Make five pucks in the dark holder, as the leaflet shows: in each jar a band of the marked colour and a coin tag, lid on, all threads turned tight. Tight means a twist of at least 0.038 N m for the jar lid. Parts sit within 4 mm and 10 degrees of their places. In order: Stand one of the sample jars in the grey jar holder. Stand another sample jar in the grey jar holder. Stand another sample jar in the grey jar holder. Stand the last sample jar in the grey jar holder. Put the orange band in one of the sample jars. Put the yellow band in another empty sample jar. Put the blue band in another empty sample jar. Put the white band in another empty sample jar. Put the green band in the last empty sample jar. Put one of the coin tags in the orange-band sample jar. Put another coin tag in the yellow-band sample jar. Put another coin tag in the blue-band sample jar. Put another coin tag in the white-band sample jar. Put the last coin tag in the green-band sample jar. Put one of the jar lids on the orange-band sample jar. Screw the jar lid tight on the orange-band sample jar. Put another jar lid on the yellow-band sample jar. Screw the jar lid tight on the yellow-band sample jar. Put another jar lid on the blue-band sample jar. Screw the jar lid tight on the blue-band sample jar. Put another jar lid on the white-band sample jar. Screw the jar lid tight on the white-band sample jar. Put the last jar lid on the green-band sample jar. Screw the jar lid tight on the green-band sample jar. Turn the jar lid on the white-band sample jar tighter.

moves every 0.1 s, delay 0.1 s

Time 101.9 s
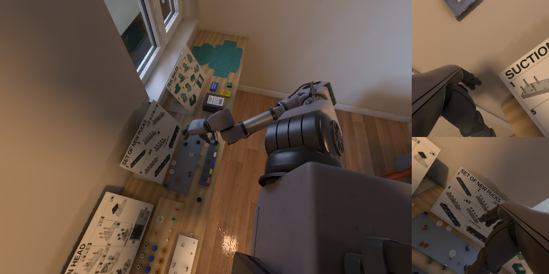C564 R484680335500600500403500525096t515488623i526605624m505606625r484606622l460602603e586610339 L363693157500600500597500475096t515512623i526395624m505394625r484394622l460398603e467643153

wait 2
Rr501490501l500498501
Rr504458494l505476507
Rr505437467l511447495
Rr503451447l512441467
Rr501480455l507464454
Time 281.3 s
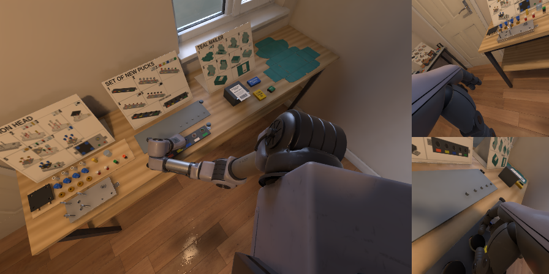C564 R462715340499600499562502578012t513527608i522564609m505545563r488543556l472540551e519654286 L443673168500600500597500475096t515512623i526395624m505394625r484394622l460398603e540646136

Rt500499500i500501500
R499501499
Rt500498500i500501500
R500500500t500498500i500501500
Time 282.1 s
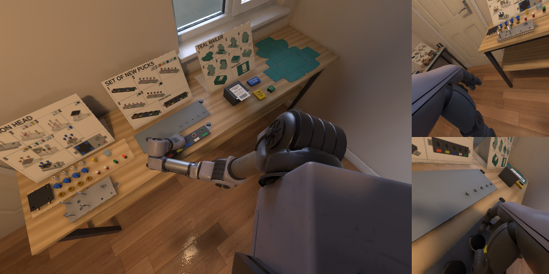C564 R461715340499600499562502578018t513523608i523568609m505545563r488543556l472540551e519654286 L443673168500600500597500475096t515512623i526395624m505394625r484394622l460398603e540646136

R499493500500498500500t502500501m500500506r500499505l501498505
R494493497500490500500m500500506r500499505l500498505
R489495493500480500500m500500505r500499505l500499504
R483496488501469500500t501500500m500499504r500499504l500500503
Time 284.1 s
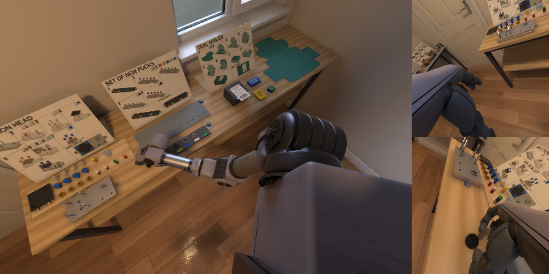C564 R424716316500600501400500491019t515523608i523570610m505544574r489540566l473538559e521654287 L443673168500600500597500475096t515512623i526395624m505394625r484394622l460398603e540646136

R500500500
hold
hold
R498503496
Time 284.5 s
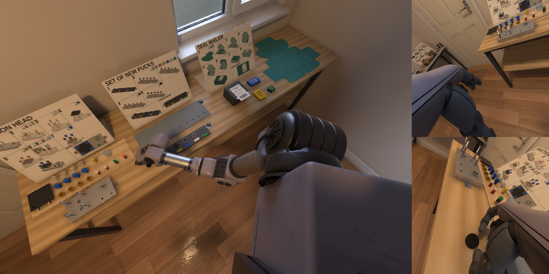C564 R425716317500600500400500491019t515523608i523570610m505544574r489540566l473538559e521654288 L443673168500600500597500475096t515512623i526395624m505394625r484394622l460398603e540646136

R496507493500500499500
R497509495
R499510499
R501508500
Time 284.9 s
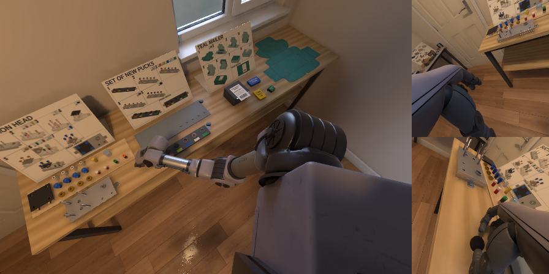C564 R423719315500600500400500491019t515523608i523570610m505544574r489540566l473538559e519654287 L443673168500600500597500475096t515512623i526395624m505394625r484394622l460398603e540646136

R501504500
hold
Rt500502500i500499500
Rt500505500i500496500
hold
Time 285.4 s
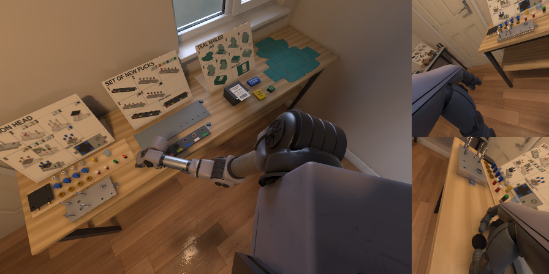C564 R424721315500600500400500491018t516523608i523570609m505544574r489540566l473538559e518654287 L443673168500600500597500475096t515512623i526395624m505394625r484394622l460398603e540646136

R500501500i500496500
Rt500498500i500500501
Rt500501499i500497499m500500499r500500499
Rt501504498i500495498m500500497r500500497l500500498
Rt501507498i500493497
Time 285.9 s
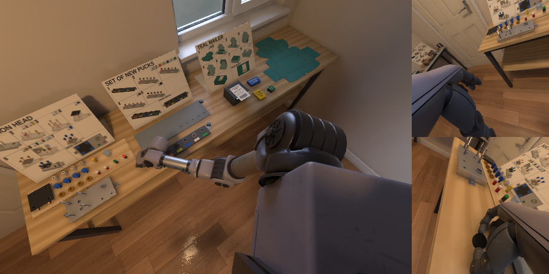C564 R423721315500600500400500491014t515525608i523566609m505544574r489540566l473538559e518654287 L443673168500600500597500475096t515512623i526395624m505394625r484394622l460398603e540646136

Rm500500497r500500497l500500497
Rt500505499i499495499m500500497r500500497
Rt500503500i500497500m500500497l500500498
R500501500m500500497r500500497l500500498
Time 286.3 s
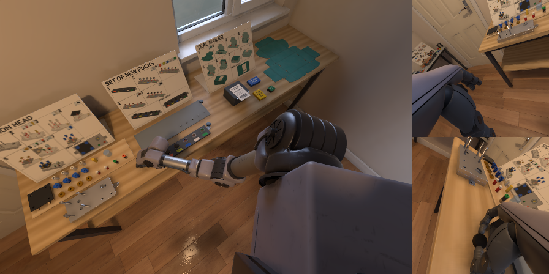C564 R424721315500600500400500491012t515527608i523565609m505544570r489540562l473538556e518654287 L443673168500600500597500475096t515512623i526395624m505394625r484394622l460398603e540646136

R500502500t501504499i500496499m500500497l500500498
Ri500495498m500500497r500501497l500501498
Rt501506498m500500497l500501498
Rt501507498i499494498m500500497
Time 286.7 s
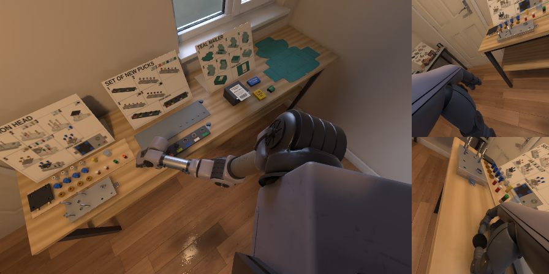C564 R423721315500600500400500491012t515526608i522564609m505544566r489540558l473538554e518654287 L443673168500600500597500475096t515512623i526395624m505394625r484394622l460398603e540646136

Ri499493497m500501498r500501499l500501499
Rt501508498l500501499
R501498500m500501499r500501499
R502493501500498500500r500501499l500501499
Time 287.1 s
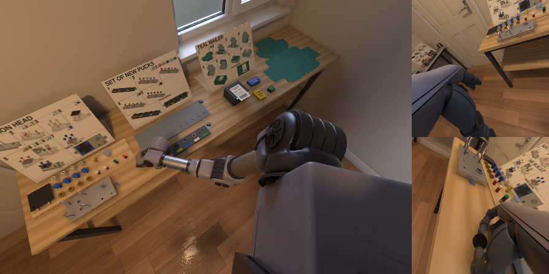C564 R423721315500600500400500491013t515527608i522564609m505545563r488542557l472539552e518654287 L443673168500600500597500475096t515512623i526395624m505394625r484394622l460398603e540646136

R510485507500491502500
R520479515500481503500
R531479524501471504500
R538483528501463505500
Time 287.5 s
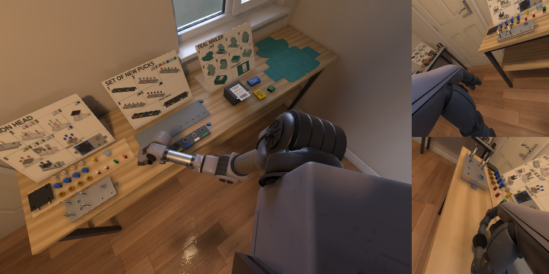C564 R428715318498600500403498476013t515527608i522565609m505545563r488543556l472540551e524654292 L443673168500600500597500475096t515512623i526395624m505394625r484394622l460398603e540646136

R542487530501459506500
R542490531502459507500
R541495531503460506500
R541498530503460506500
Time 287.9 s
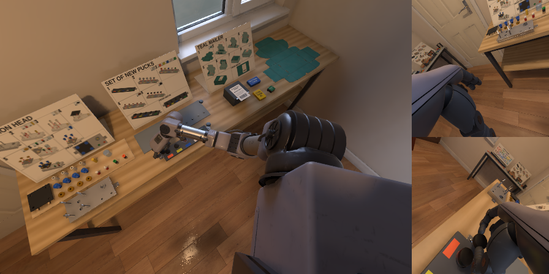C564 R445709330488599501433493426012t515527608i522565609m505545563r488543556l472540551e536650315 L443673168500600500597500475096t515512623i526395624m505394625r484394622l460398603e540646135

R542499531504459506500
R541500531506461506500
R533500525506468505500
R525500518504476503500
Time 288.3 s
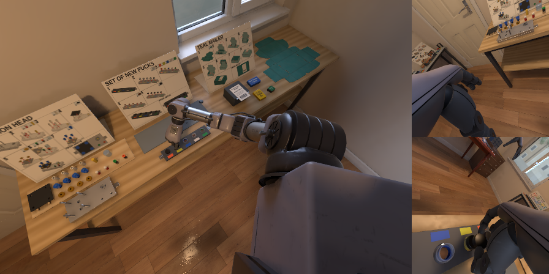C564 R463709343479598499486496401012t515527608i522565609m505545563r488543556l472540551e539642328 L443673168500600500597500475096t515512623i526395624m505394625r484394622l460398603e540646135

R514500510502486501500
hold
hold
hold
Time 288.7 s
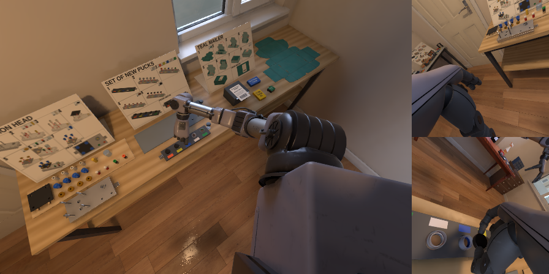C564 R470708348476597497510500400012t515527608i522565609m505545563r488543556l472540551e539640331 L443673168500600500597500475096t515512623i526395624m505394625r484394622l460398603e540646136

R505508500
R510515500
R508514499
R502509500
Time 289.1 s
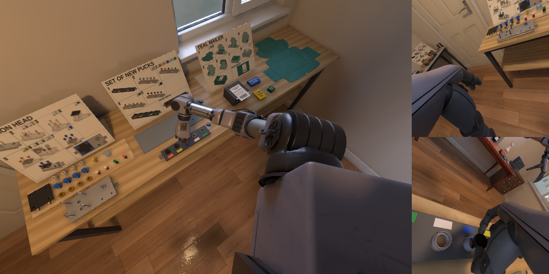C564 R472712348476597497509500400012t515527608i522565609m505545563r488543556l472540551e540641330 L443673168500600500597500475096t515512623i526395624m505394625r484394622l460398603e540646136

R497505500
R496504500501500499500
R496503500501500494500t503507498
R497503499501500488500
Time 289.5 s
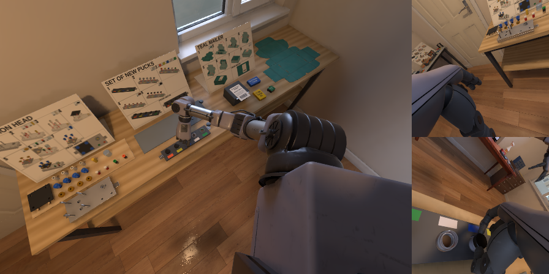C564 R471715348477597498509500400012t515527608i522565609m505545563r488543556l472540551e538642329 L443673168500600500597500475096t515512623i526395624m505394625r484394622l460398603e540646136

R498502499502500484500
R499502499502500484500
R500502499501500490500
hold
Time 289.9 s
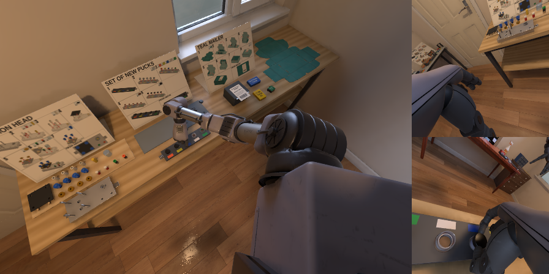C564 R471716348497600500509500400013t516527608i522564609m505545563r488543556l472540551e526642325 L443673168500600500597500475096t515512623i526395624m505394625r484394622l460398603e540646136

hold
hold
Rt500506499i499494498
Rt500502499i500498499
Rt500499500i500501500
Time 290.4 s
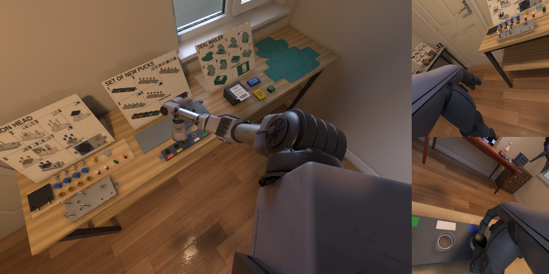C564 R472716348500600500509500400013t516527608i522564609m505545563r488543556l472540551e524642325 L443673168500600500597500475096t515512623i526395624m505394625r484394622l460398603e540646136

hold
Rt500499500i500501500
Rt500499500i500501500
Rt500497500i500503500
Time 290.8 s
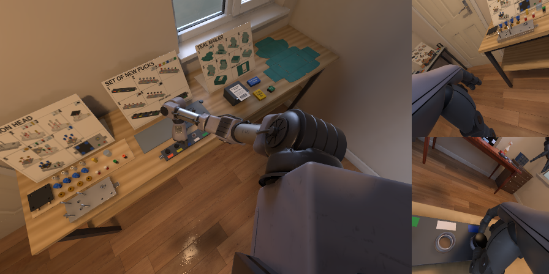C564 R472716348500600500509500400015t516525608i523566609m505545563r488543556l472540551e524642325 L443673168500600500597500475096t515512623i526395624m505394625r484394622l460398603e540646136

Rt500496500
hold
Rt500500501i500501500m500499505r500498504l500499503
R500499500t500501500m500499506r500497506l501498505
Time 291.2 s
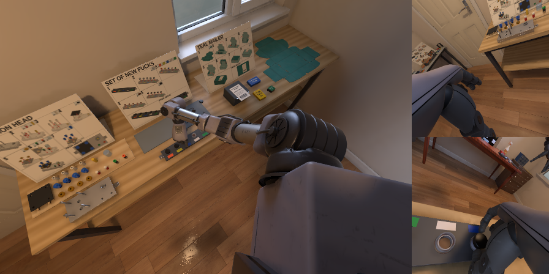C564 R472716348500600500509500400020t516522608i523569609m505545563r488543556l472540551e524642325 L443673168500600500597500475096t515512623i526395624m505394625r484394622l460398603e540646136

R499497499501500500500t500501500m500500506r500498507l501498506
R499495499502500500500t500502500i500499501m500499507r500499507l500499506
Rt500505500i500496500m500499506
R500499500i500495500l500500502
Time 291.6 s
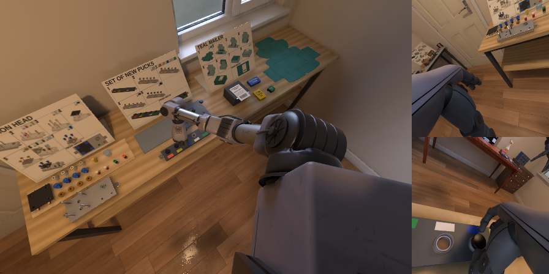C564 R471715348500600501510501400018t516523608i523569609m505544571r489540564l473538558e525643325 L443673168500600500597500475096t515512623i526395624m505394625r484394622l460398603e540646136

Rt500502500i500495500
Rt500497500i500495500
Rt500502499i500497499r500500499
Rt501511496i499491495m500500497r500500497l500500498
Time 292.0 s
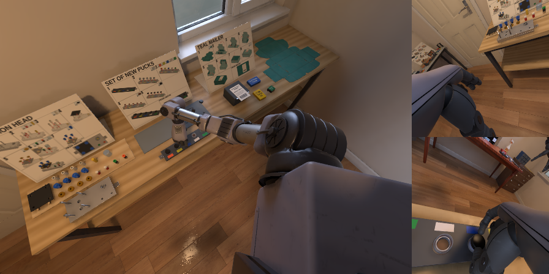C564 R471715348500600502509502400014t516524609i522564610m505543574r489540566l473538560e525643325 L443673168500600500597500475096t515512623i526395624m505394625r484394622l460398603e540646136

Rt502520492i499486491
R500500500501504500500t503520492i499484490m500500497r500500497l500500497
R500502500501524500500t503522491i498481489m500500497r500500497
R500504500500546501500m500500497r500500497l500500498
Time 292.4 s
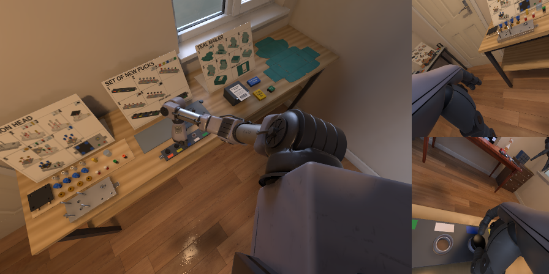C564 R471714348500600502507502400012t514526608i522563609m505543571r489540563l473538557e526643325 L443673168500600500597500475096t515512623i526395624m505394625r484394622l460398603e540646136

R501504501500556501500t504522490m500500497r500500497l500500498
R502505500500558501500m500500497r500501497l500500498
R502505500500557501500
R503505500499557501500m500500497r500501498l500501498
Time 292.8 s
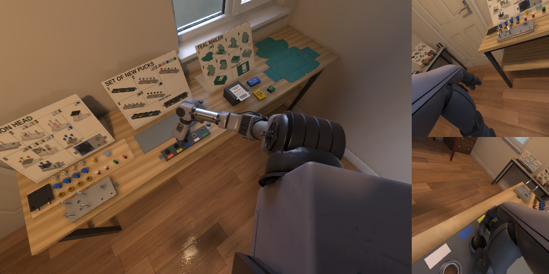C564 R471715348503600503436504423011t512526608i522563609m505543567r489540559l473538555e549642329 L443673168500600500597500475096t515512623i526395624m505394625r484394622l460398603e540646135

R503505500500554501500
R504505500500554501500
R504505499500552501500t507521490m500501498r500501499l500501498
R504505499501552501500
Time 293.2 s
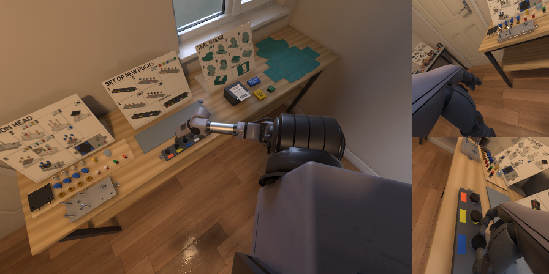C564 R472715349503600500400503497011t512527608i522563609m505543565r488541557l473539553e566644320 L443673168500600500597500475096t515512623i526395624m505394625r484394622l460398603e540646135

R504505498501554500500
R504505498501556500500m500501499r500501499l500501499
R503505498501557499500
R503505497501558499500
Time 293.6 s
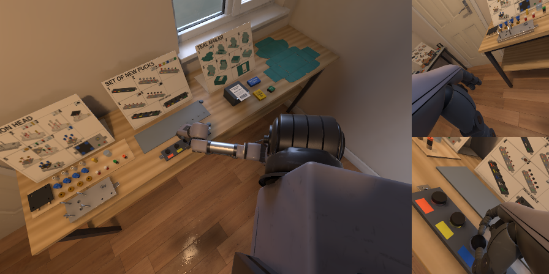C564 R472715349501600498428502570012t513527608i522563609m505545563r488542556l472540551e564653302 L443673168500600500597500475096t515512623i526395624m505394625r484394622l460398603e540646136

R503505496501558499500
R503505496500557499500
R502505495500557499500
R502505495500556498500t507520491
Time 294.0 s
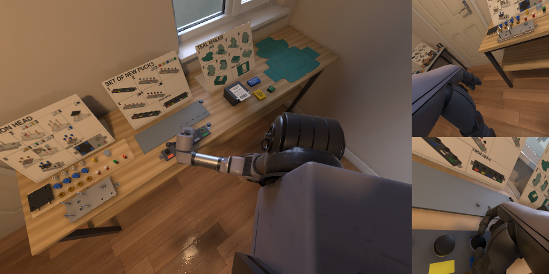C564 R473715349498600497508503600012t513527608i522563609m505545562r488543556l472540550e546657290 L443673168500600500597500475096t515512623i526395624m505394625r484394622l460398603e540646136

R501503496500542498500t503510497i499490496
R500502497500520498500t499500500i500499500
R501501498t499499500i500501500
R500500499
